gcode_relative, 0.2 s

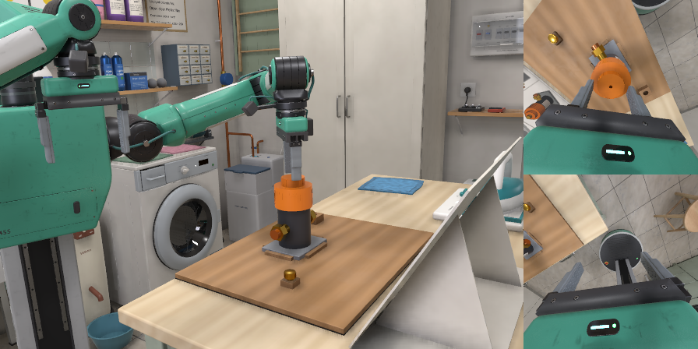R 420 61 292, 0 0 -100, 0 -100 0, 110. L 432 476 190, 0 0 -100, -91 42 0, 63. Camera 1206 -100 413, -82 52 -23, 55 84 -5

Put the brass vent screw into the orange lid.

T2 G91 G1 X8.0 Y-6.8 Z15.0 A-0.1 B0.0 C18.4 S63.2
